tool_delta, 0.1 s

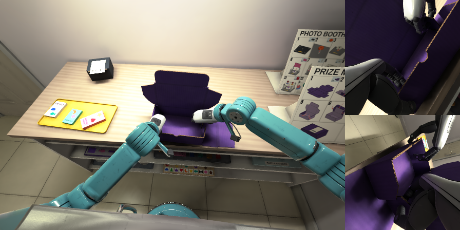R 128 535 353, 12 89 44, -99 6 14, 0, tips 17 36 107, 20 50 108, 6 45 61. L -65 524 293, -17 97 16, -29 10 -95, 42, tips 15 -19 124, 21 -72 125, 5 -80 125. Base. Head 5 54. Camera 564, 0 81 58, 100 0 0

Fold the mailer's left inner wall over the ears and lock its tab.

R507500509501501499500t504524485i504482484m500499502 L499499503499499500498t500499500i500499500m500502500 B500500500 E500500
